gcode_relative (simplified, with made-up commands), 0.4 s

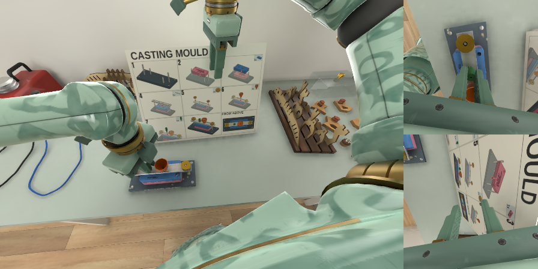R 504 -224 238, 0 0 -100, 98 -22 0, 36. L 391 36 82, 0 0 -100, 73 -68 0, 13. Base. Camera 193 -32 430, 53 -26 -81, -43 -90 0

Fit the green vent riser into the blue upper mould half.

T2 G91 G1 X-0.1 Y0.2 Z-9.8 A0.0 B0.0 C0.0 S8.7
